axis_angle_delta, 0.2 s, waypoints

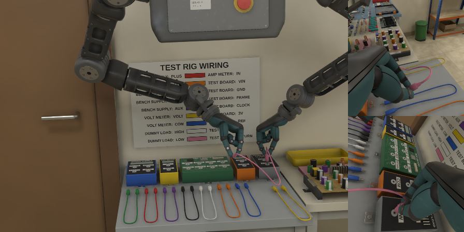R 308 -210 91, -3 3 -100, 41 91 1, 0, tips 15 38 124, 16 56 125, 6 44 64, -10 42 56. L 163 -72 138, -50 0 -86, -1 100 0, 0, tips 15 -37 125, 16 -58 126, 7 -44 63, -10 -42 56. Base. Camera -1296 153 610, 97 -3 -23, -4 -100 -4

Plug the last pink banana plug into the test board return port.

right position: 0.0 0.0 0.0; thumb: 0.1 0.6 -0.2; index: 0.1 -0.6 -0.2; middle: 0.0 0.0 0.0; ring: 0.0 0.0 0.1
left position: 0.0 0.0 0.0; thumb: 0.1 -1.3 -0.4; index: 0.2 1.3 -0.4; middle: 0.0 0.0 0.0; ring: 0.0 0.0 0.0
base: 0.0 0.0 0.0
